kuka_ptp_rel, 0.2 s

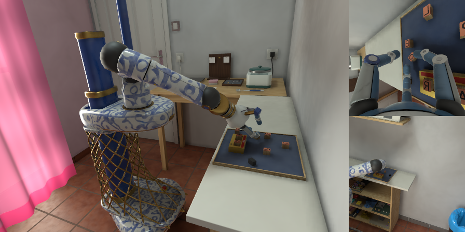R joints 67 70 63 104 -21 17 117, 622 -42 58, 55 56 -62, -44 -44 -78, 35, tips 0 -25 146, 22 12 146, -22 13 147. Torso joints 509. Base. Camera 667 -813 418, -42 83 -37, 91 42 -8

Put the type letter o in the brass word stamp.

PTP_REL {A1 -0.70, A2 0.48, A3 -0.52, A4 -0.27, A5 -0.07, A6 -0.59, A7 -0.13}
